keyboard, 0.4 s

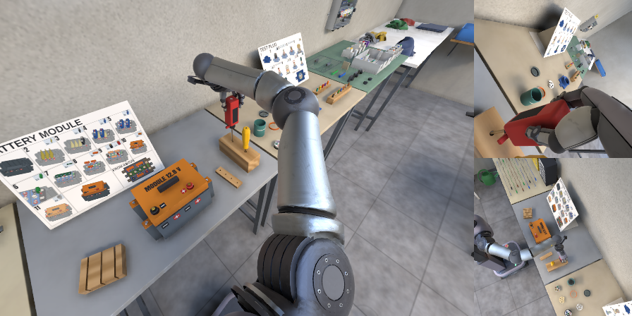R -20 398 607, 10 99 -6, 62 -2 78, 34, tips 25 16 104, 20 63 106, 4 61 105, -11 57 102. Base. Head -48 49. Camera 645, 0 75 66, 100 0 0

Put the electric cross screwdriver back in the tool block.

> f20 x15
